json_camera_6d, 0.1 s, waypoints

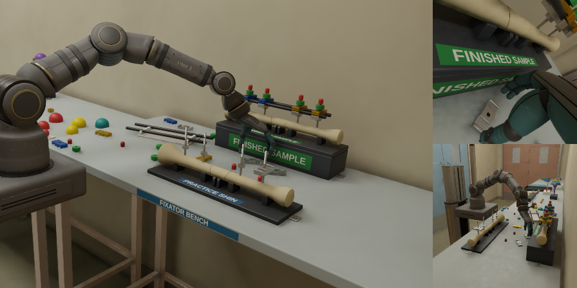R 109 21 1216, -7 95 31, 99 10 -8, 63, tips 13 1 105, 20 77 105, 5 77 105. Base. Camera 423, 7 -95 -31
{"arm": {"position": [0.109, 0.021, 1.216], "rotation": [0.110, -0.300, 0.948, 0.992, 0.098, -0.084], "gripper": 0.063, "thumb": [0.013, 0.001, 0.105], "index": [0.020, 0.077, 0.105], "middle": [0.005, 0.077, 0.105]}, "base": [0.000, 0.000, 0.000]}

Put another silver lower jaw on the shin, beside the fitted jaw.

{"arm": {"position": [0.104, 0.030, 1.219], "rotation": [0.121, -0.302, 0.945, 0.990, 0.106, -0.093], "gripper": 0.063, "thumb": [0.012, 0.002, 0.104], "index": [0.020, 0.076, 0.105], "middle": [0.005, 0.076, 0.105]}, "base": [0.000, 0.000, 0.000]}
